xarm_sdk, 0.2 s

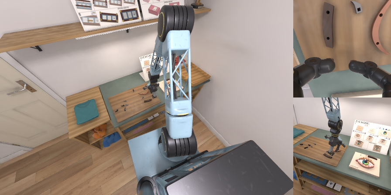R 597 -115 66, 2 0 -100, 100 -6 2, 23, tips 0 -24 158, 30 124 157, 0 22 160, -30 124 157. Camera 8 177 904, 55 -21 -81, -36 -93 0
arm.set_servo_cartesian([597.3, -114.6, 66.0, 179.0, 0.2, 86.8])
arm.set_gripper_position(129)
arm.move_thumb(0.0, -24.5, 158.0)
arm.move_index(30.3, 124.4, 156.8)
arm.move_middle(0.0, 21.9, 159.9)
arm.move_ring(-30.3, 124.4, 156.8)

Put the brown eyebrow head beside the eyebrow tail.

arm.set_servo_cartesian([574.0, -72.3, 63.8, 179.1, -0.2, 86.6])
arm.set_gripper_position(130)
arm.move_thumb(0.0, -25.2, 157.6)
arm.move_index(30.3, 123.9, 157.5)
arm.move_middle(0.0, 22.0, 159.9)
